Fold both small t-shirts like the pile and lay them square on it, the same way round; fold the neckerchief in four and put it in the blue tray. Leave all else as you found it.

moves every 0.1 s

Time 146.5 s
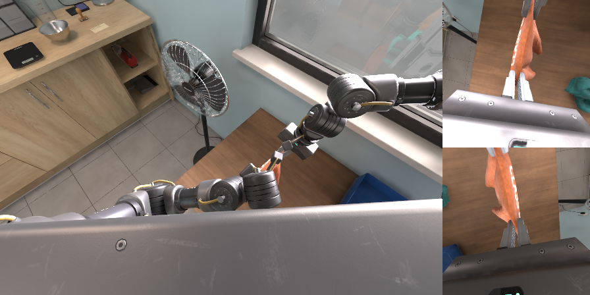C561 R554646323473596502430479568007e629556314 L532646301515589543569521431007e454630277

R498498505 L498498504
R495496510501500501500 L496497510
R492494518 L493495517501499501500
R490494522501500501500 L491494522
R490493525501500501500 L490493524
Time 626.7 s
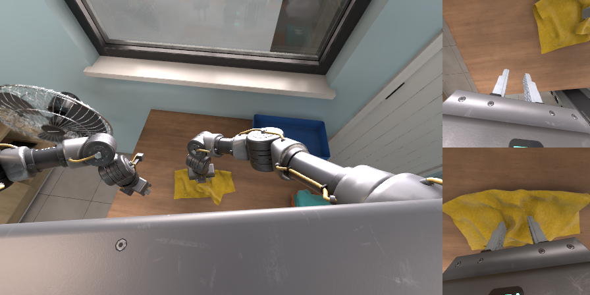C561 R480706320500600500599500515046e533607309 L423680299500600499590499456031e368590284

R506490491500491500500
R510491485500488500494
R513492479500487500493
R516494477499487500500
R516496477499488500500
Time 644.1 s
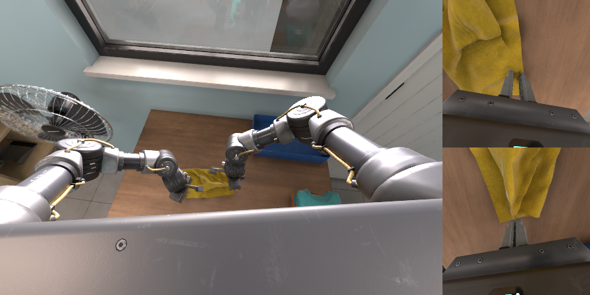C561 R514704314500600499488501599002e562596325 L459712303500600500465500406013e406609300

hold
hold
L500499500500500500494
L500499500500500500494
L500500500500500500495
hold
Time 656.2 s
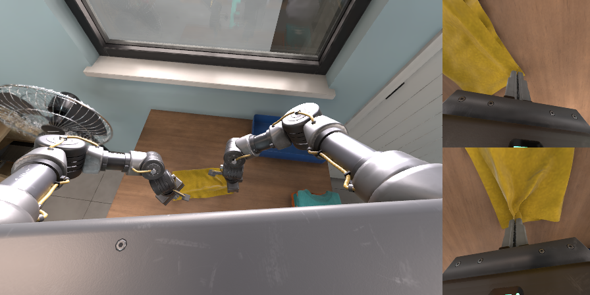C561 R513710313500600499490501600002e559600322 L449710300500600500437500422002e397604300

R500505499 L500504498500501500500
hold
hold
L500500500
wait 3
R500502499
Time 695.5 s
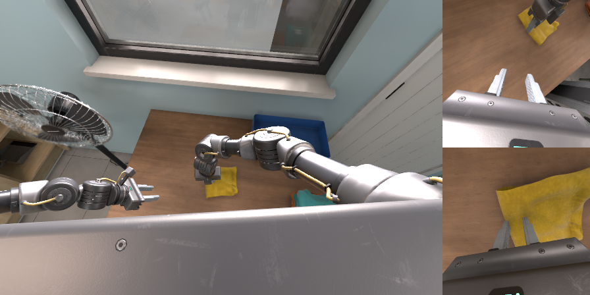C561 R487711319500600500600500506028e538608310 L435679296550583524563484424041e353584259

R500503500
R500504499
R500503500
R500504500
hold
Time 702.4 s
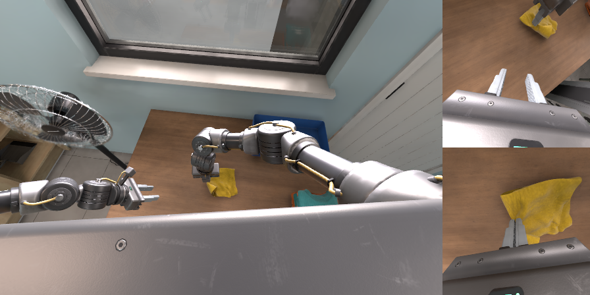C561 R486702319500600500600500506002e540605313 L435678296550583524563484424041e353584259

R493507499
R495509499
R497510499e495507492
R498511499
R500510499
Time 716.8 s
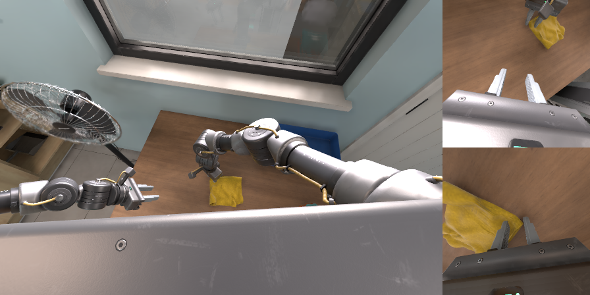C561 R491712323505600495430507571030e531603312 L435678296550583524563484424041e353584259

hold
R503502498500500500495
R503502498
R502502499500500500496
R502502498
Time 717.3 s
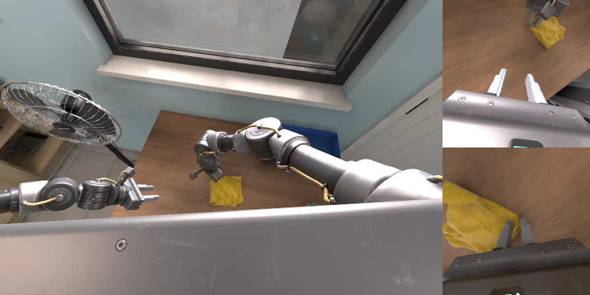C561 R492712323504600495430506571018e533603313 L435678296550583524563484424041e353584259

R502502499500500500496
R502502499
R502502499500500500493
R502502499500500500493
R501503500
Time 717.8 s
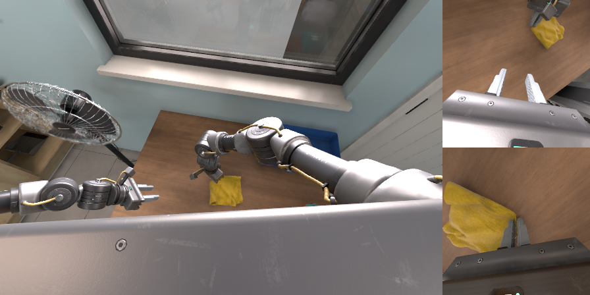C561 R492712322504600495430507571007e534603313 L435678296550583524563484424041e353584259

hold
hold
R501502500
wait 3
R501503500
hold
hold
R501502500
hold
hold
R501503500
hold
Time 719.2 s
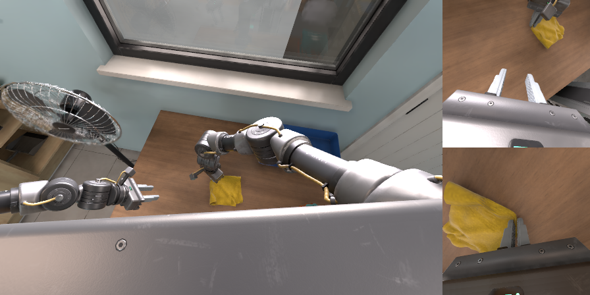C561 R492712322504600495430507571007e534603313 L435678296550583524563484424041e353584259

R501502500
hold
hold
R501503500
hold
hold
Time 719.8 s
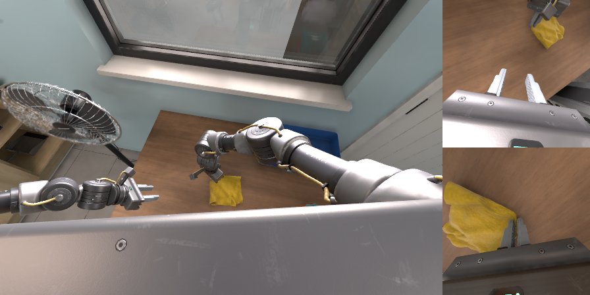C561 R492712322504600495430507571007e534603313 L435678296550583524563484424041e353584259

R501502500
hold
R501503500
hold
hold
R501502500
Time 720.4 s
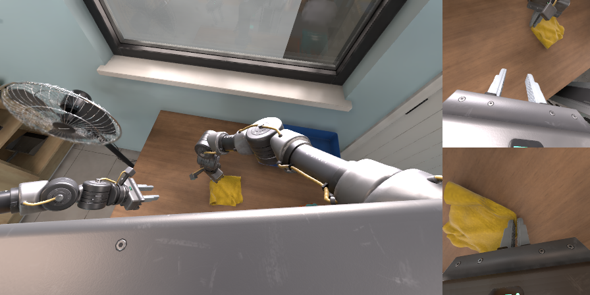C561 R492712322504600495430507571007e534603313 L435678296550583524563484424041e353584259

hold
R501503500
hold
hold
R501502500
hold
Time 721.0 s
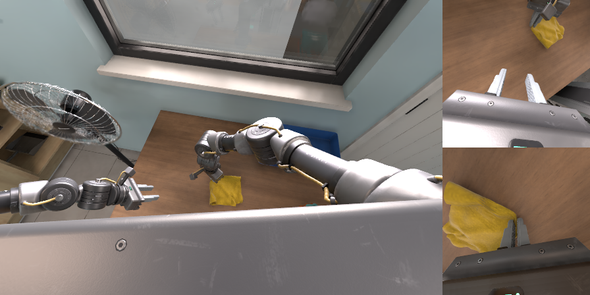C561 R492712322504600495430507571007e534603313 L435678296550583524563484424041e353584259

R501503500
hold
hold
R501502500
hold
R501503500
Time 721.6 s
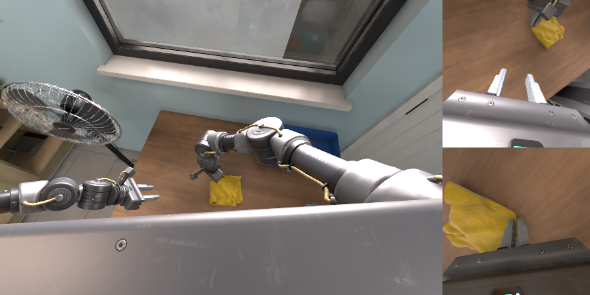C561 R492712322504600495430507571007e534603313 L435678296550583524563484424041e353584259

hold
hold
R501502500
hold
R501503500
hold
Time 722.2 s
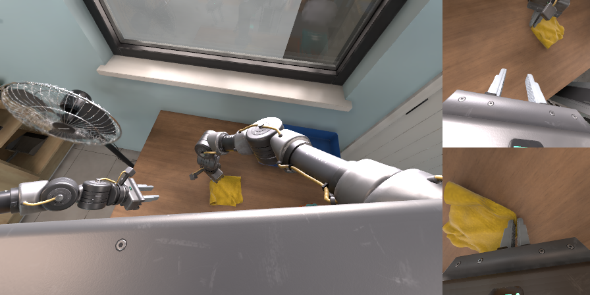C561 R492712322504600495430507571007e534603313 L435678296550583524563484424041e353584259

hold
hold
R501502500
hold
R501503500
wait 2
R501502500
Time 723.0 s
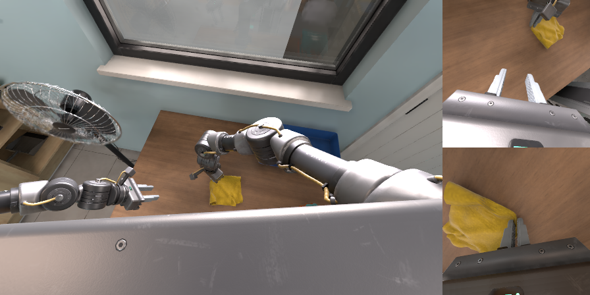C561 R492712322504600495430507571007e534603313 L435678296550583524563484424041e353584259

hold
hold
hold
R500499500
R501498500
R501495500500500500495
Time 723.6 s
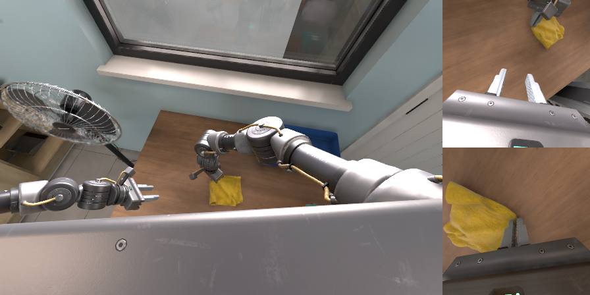C561 R492711322504600495430507571006e534602313 L435678296550583524563484424041e353584259

R501491501
R500488501501501500500
R500487500501502501500
R501487499501502501500
R501487500501502501500
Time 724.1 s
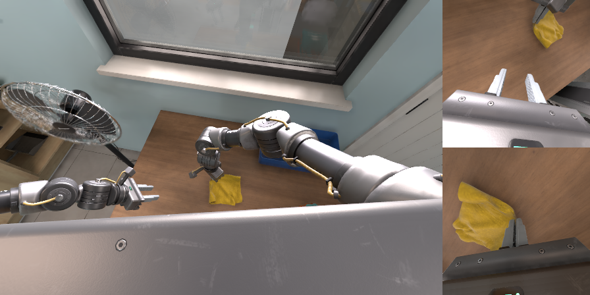C561 R492706322504600496431505572002e538600317 L435678296550583524563484424041e353584259

R501486501502501502500
R501486501502501502500
R502487500502502501500
R501488500501502501500
R501491500501501501500
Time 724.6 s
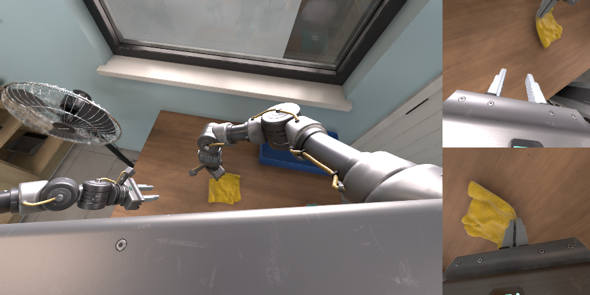C561 R493699322501600499433501574002e544597321 L435678296550583524563484424041e353584258

R501494500
hold
hold
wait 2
R500499500500501500500
R500498501
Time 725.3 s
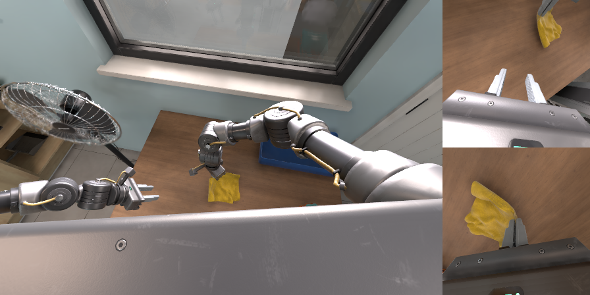C561 R493697322501600500434501575002e545596321 L435678296550583524563484424041e353584258

R499496502501502500500
R499494502501503500500
R499491503501504500500
R499490505501504500500
R499488506501505500500
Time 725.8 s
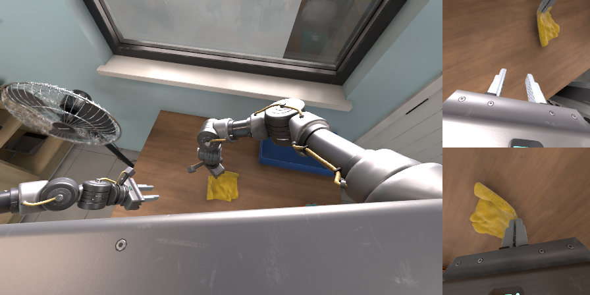C561 R492694324501600501437499578002e545595323 L435678296550583524563484424041e353584259

R498486507501506500500
R498485507501507500500
R498484508502508500500
R499483510502510500500
R500482512502511500500
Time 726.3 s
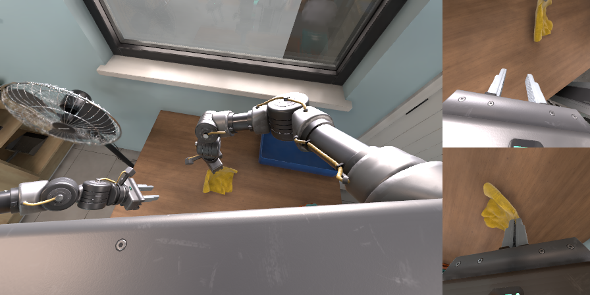C561 R492686328501600504448497586002e546591325 L435678296550583524563484424041e353584259

R502484512502512500500
R503485513502514501500
R504487514502515501500
R504487515502516501500e504491505
R503488515502516501500e502488506
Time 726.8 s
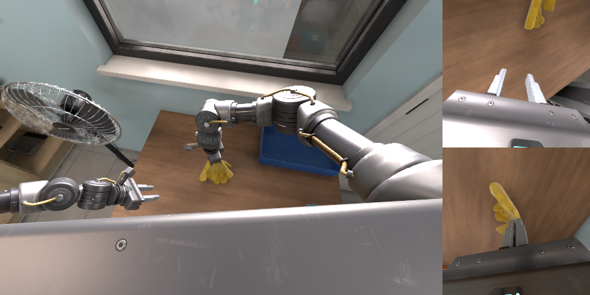C561 R493679335501600507471493595002e548587327 L435678296550583524563484424041e353584258

R503489515502516501500e501485507
R504489516502516501500e502487506
R505490516502516501500e503492504
R505491516502516501500e502491504
R506493516502516501500e500488505
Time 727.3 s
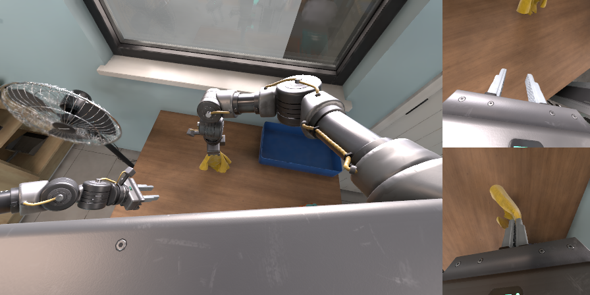C561 R495674343502599510499490599002e549582330 L435679296550583524563484424041e353584258

R505493516502516501500
R505493515502516501500
R506494514502516502500
R508495515502516502500
R509496515502516502500
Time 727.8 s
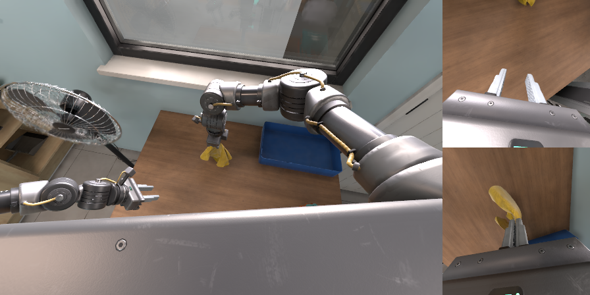C561 R498671350502599513527487595002e551579331 L435679296550583524563484424041e353584259

R509495514502516502500
R510496513502516502500
R511496514502516502500
R512497513502516502500
R512497513502516502500
